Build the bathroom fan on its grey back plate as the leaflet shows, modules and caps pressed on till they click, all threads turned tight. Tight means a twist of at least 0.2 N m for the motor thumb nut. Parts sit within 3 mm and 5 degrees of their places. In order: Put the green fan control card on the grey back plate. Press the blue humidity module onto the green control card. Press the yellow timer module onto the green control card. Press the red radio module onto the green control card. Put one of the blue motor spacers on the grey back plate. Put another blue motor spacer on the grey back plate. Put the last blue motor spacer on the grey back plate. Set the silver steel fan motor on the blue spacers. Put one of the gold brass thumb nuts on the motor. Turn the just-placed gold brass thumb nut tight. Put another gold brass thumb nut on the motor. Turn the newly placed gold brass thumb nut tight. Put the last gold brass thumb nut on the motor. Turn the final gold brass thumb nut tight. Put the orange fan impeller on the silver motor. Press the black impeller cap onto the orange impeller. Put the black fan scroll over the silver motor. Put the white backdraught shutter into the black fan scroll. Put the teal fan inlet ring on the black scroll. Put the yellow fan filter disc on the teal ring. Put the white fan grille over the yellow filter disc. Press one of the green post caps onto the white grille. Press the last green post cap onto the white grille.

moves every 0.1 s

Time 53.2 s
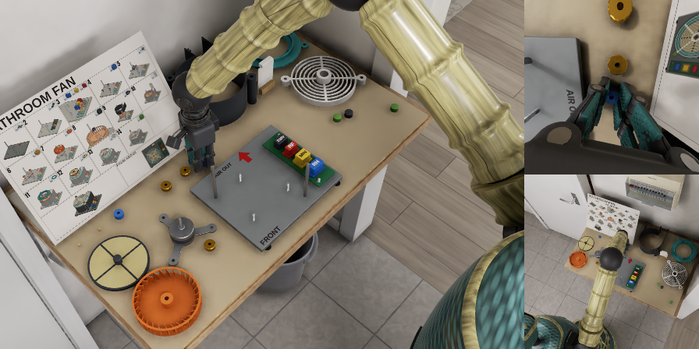C553 R462783471500600500449500586018e534633443

R500485499
R504478497
R509474494
R520476487
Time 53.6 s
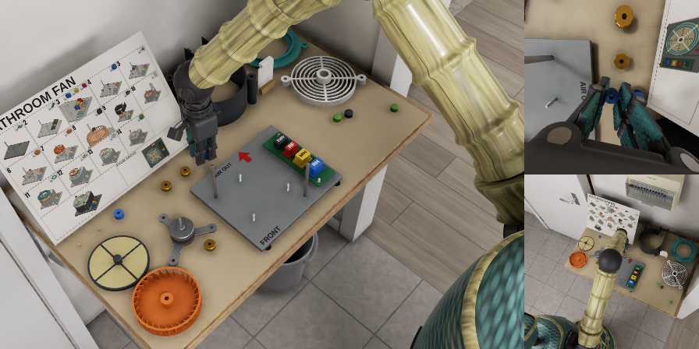C553 R465773470500600500449500586018e538626441

R531480481
R537483478
R537485477
R532491480e516479487
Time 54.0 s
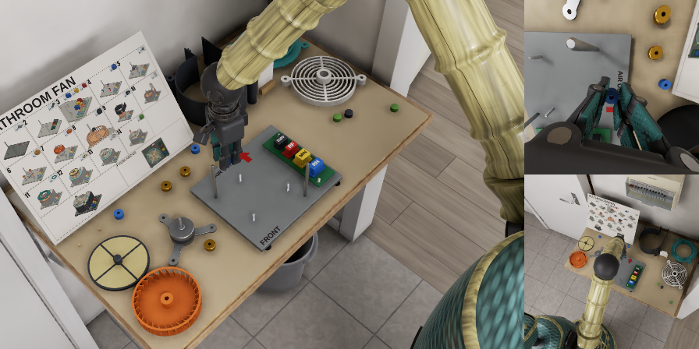C553 R481766460499600500449499586018e548614436

R524499485e509488491
R514507491e501498497
R507513497e496504502
R503510499e496504503
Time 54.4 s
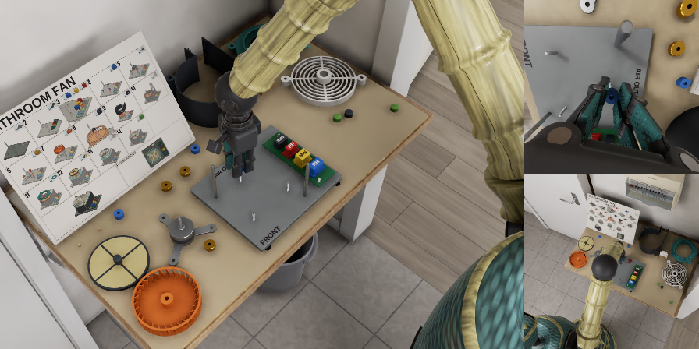C553 R486770457500600500448500586018e550611434

Re498502501
R499499499500499500500
R499499499
hold
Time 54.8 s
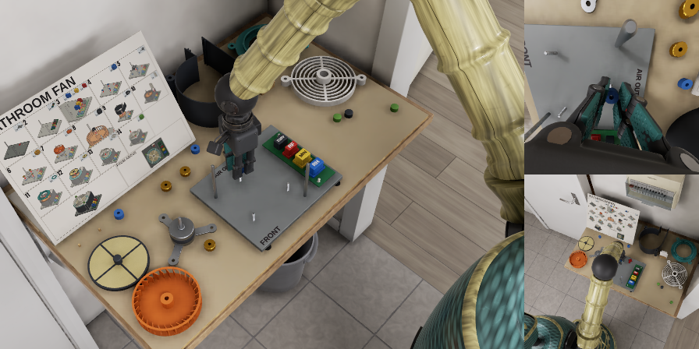C553 R486770457500600500448500585018e549612434

R500503500
R500504499
R499505499500500501500
R499505499
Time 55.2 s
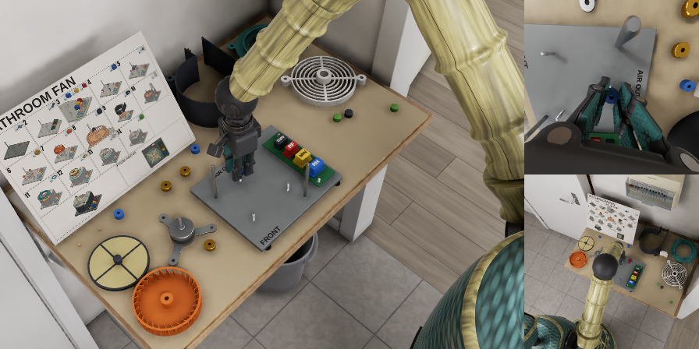C553 R486772457499600500448500585018e548613435

R500505499
R500504500
R500504500
R500505500
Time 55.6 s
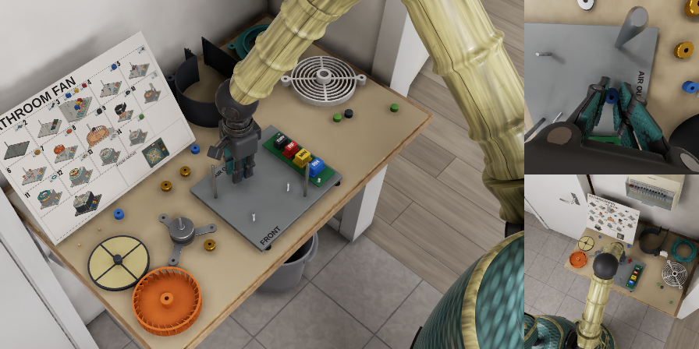C553 R486774457499600500448500585018e547614435

R500505500
R500505499
R500505499
R500505500
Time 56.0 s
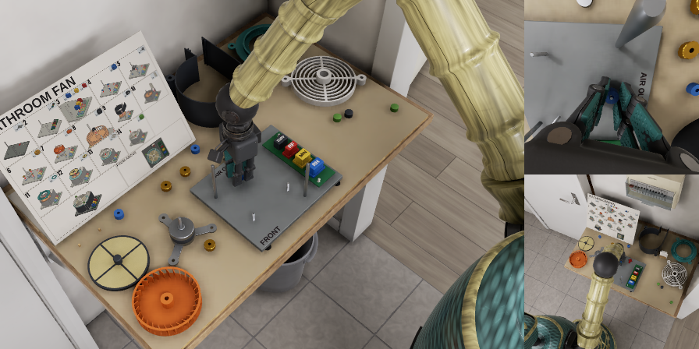C553 R486777456499600500448500585018e546616436

R500504500
R500504500
R500505500
R500505500
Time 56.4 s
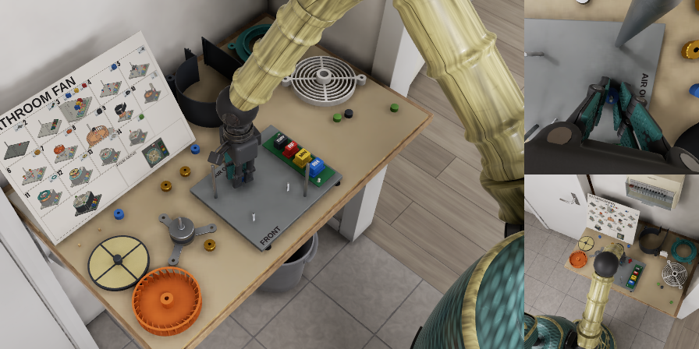C553 R486779457499600500448500585018e545617436

R500505499
hold
hold
hold
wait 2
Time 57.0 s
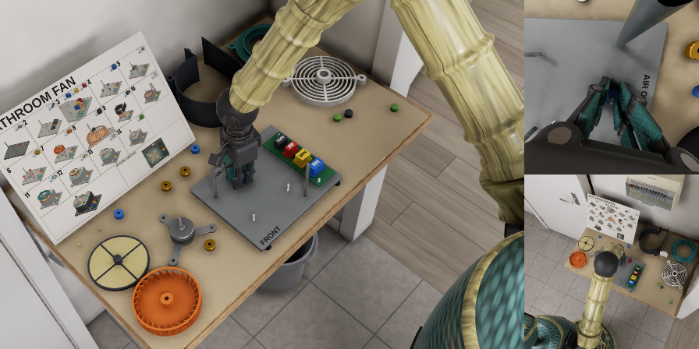C553 R486780456499600500448500585018e544618437

hold
hold
R499499500500500500510
hold
R500498499
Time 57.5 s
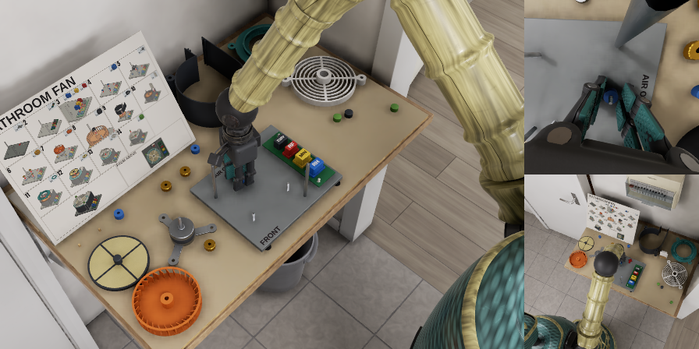C553 R486780457499600499448500585028e544618437

R500497499
R500491500
R500483500
R498475502500503500500
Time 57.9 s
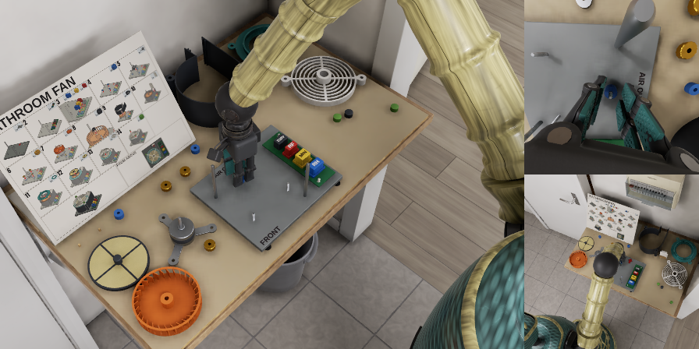C553 R486774457499600500448500586028e546615436

R494470505500507500500
R488478511500515499500
R480489518500523499500
R474501523500530500500
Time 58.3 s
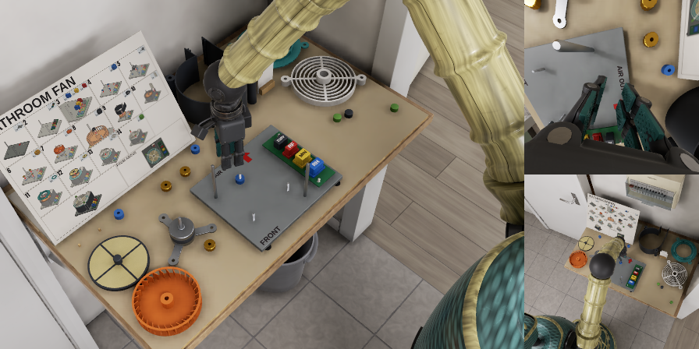C553 R479766463500600500474500596028e547612432

R472506527500534500500
R471509529500536500500
R471511528500536500500
R473514524500532500500
